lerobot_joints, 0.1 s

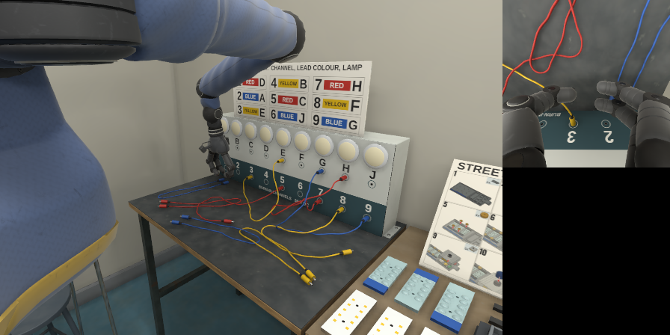R joints 91 11 -112 73 -71 0 96, 904 -13 80, 10 -8 -99, 54 84 -1, 30, tips 0 -27 158, 15 25 160, -15 25 160. Torso joints 779. Base. Camera -148 -495 511, 89 31 -33, 32 -95 -1
{"j1.pos": 91.4, "j2.pos": 11.3, "j3.pos": -112.1, "j4.pos": 73.0, "j5.pos": -70.7, "j6.pos": -0.3, "j7.pos": 95.5, "grip.pos": 20, "thumb_x.pos": 0.0, "thumb_y.pos": -27.2, "thumb_z.pos": 158.4, "index_x.pos": 15.2, "index_y.pos": 25.5, "index_z.pos": 160.2, "middle_x.pos": -15.2, "middle_y.pos": 25.3, "middle_z.pos": 159.7, "t1.pos": 778.6, "forward.pos": 0.0, "left.pos": 0.0, "turn_left.pos": 0.0}

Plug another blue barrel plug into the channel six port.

{"j1.pos": 88.8, "j2.pos": 5.6, "j3.pos": -112.5, "j4.pos": 61.5, "j5.pos": -69.7, "j6.pos": 1.4, "j7.pos": 92.3, "grip.pos": 20, "thumb_x.pos": 0.0, "thumb_y.pos": -27.1, "thumb_z.pos": 158.4, "index_x.pos": 15.2, "index_y.pos": 25.4, "index_z.pos": 160.1, "middle_x.pos": -15.2, "middle_y.pos": 25.4, "middle_z.pos": 159.6, "t1.pos": 778.7, "forward.pos": 0.1, "left.pos": 0.0, "turn_left.pos": 0.0}
